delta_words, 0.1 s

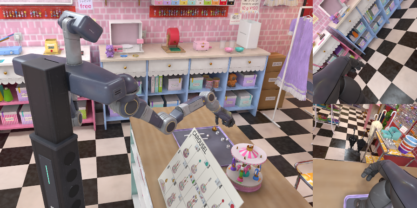R 418 808 1394, 6 95 30, 98 0 -22, 53, tips 15 13 125, 24 81 126, 6 80 125, -10 40 66, -22 39 60. L -436 710 1586, 0 100 -1, -16 -1 -99, 96, tips 15 12 123, 21 -106 124, 4 -106 125, -13 -107 122, -28 -104 102. Base. Camera 858, 1 44 90, 100 -3 0

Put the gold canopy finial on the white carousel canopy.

R left 3 up 3 tipnear 1 ccw 1 close 2t500503500i500498500m500498500r500500500l500500500 L right 0 B500500500
